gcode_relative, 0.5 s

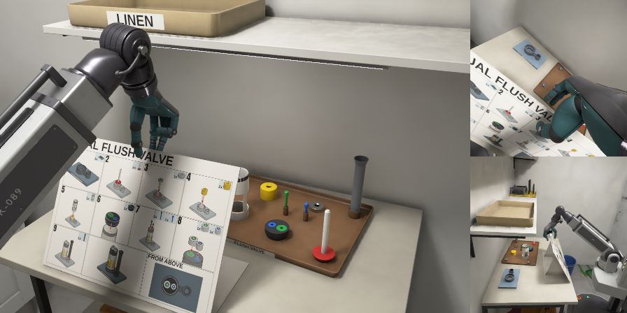R 519 102 266, -26 -13 -96, 87 40 -29, 44, tips 15 18 122, 24 77 123, 6 77 123, -9 31 78, -18 32 71. Base. Camera 119 -657 661, 57 69 -44, 76 -65 -1

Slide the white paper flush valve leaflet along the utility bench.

G91 G1 X-3.4 Y-1.6 Z-6.6 A0.0 B0.0 C0.0 S36.2
M100 (thumb) -0.5 5.7 -0.1
M100 (index) -0.2 -5.2 -0.1
M100 (middle) 0.0 -4.9 0.1
